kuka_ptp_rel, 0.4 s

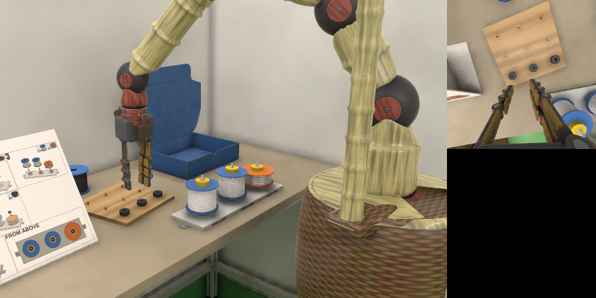R joints -30 29 20 90 -2 39 -149, 571 310 114, 4 -1 -100, 2 -100 1, 39. Torso joints 244. Base. Camera -512 947 596, 72 -63 -30, -66 -76 1

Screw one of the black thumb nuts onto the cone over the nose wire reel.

PTP_REL {A1 -0.62, A2 6.05, A3 -0.98, A4 -5.99, A5 1.45, A6 2.83, A7 -1.59}
